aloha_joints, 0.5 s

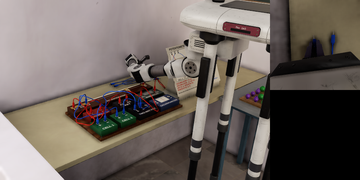R joints -2 66 77 52 71 62 71, 788 -430 815, -20 -73 -66, -96 27 0, 11. Torso joints 671. Base. Camera -393 1315 1676, 54 -72 -42, -79 -61 3
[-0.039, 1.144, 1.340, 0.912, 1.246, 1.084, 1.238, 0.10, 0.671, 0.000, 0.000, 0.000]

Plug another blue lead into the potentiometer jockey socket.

[-0.060, 1.279, 1.380, 1.001, 1.273, 1.202, 1.124, 0.00, 0.671, 0.000, 0.000, 0.000]
